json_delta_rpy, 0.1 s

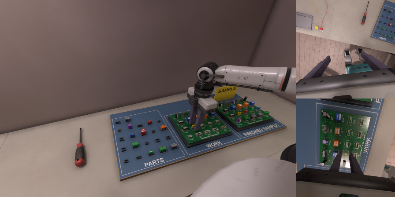R 342 -534 56, 1 0 -100, -91 42 -1, 30. L 350 130 395, 0 0 -100, 0 -100 0, 128. Base. Head -42 34. Camera 135 -60 525, 61 -56 -57, -68 -74 0

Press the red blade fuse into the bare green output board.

{"right": {"position": {"x": 0.0, "y": 0.0, "z": 4.1}}}
